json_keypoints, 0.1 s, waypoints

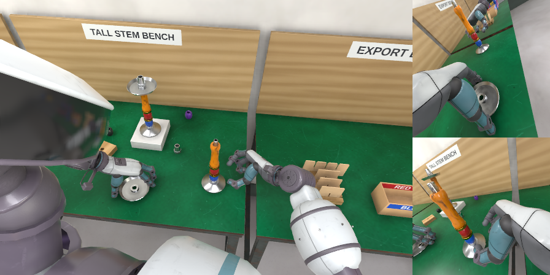R 624 -76 72, -28 71 -64, 93 37 0, 37, tips 22 18 143, 22 98 144, 9 54 93. L 464 234 18, 2 -1 -100, -72 69 -2, 119, tips 22 12 152, 33 -126 155, 9 -128 154. Base. Camera 56 -215 865, 64 26 -73, 39 -92 1
{"right": {"points": [658.1, -161.1, 149.5, 597.3, -86.2, 72.6, 650.7, -65.2, 72.3], "thumb": [22.4, 18.3, 142.7], "index": [22.4, 98.3, 144.1], "middle": [8.8, 54.1, 92.6]}, "left": {"points": [462.4, 234.9, 138.1, 414.4, 281.9, 16.8, 514.1, 185.5, 19.4], "thumb": [21.7, 12.1, 152.4], "index": [33.2, -125.7, 155.0], "middle": [9.2, -128.3, 154.0]}, "base": [0.0, 0.0, 0.000]}

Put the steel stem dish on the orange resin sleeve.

{"right": {"points": [657.5, -160.7, 151.0, 597.6, -85.9, 73.5, 650.4, -65.3, 73.3], "thumb": [22.1, 18.1, 142.7], "index": [22.2, 98.2, 144.2], "middle": [8.8, 54.5, 91.4]}, "left": {"points": [464.2, 234.1, 138.0, 419.1, 277.1, 18.0, 509.0, 190.7, 18.1], "thumb": [21.7, 4.1, 153.3], "index": [33.2, -123.1, 155.0], "middle": [9.2, -122.4, 155.0]}, "base": [0.0, -0.3, -0.001]}
